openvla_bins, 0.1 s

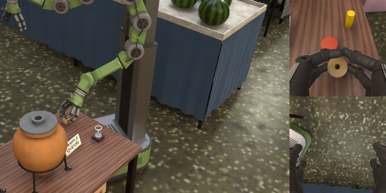R -818 -438 2290, -13 85 51, -89 -33 32, 126, tips 18 -74 147, 18 74 147, -18 74 147, -18 -74 147. L -445 120 2038, -53 85 -3, -74 -44 51, 0, tips 19 13 141, 18 0 136, -18 -24 146, -18 24 146. Base. Camera 1344, 10 -82 -56

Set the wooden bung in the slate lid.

128 128 128 128 128 128 255 128 128 128 128 128 128 128 128 128 128 128 128 129 121 123 128 128 128 0 128 136 133 128 112 136 128 113 137 128 143 137 128 128 128
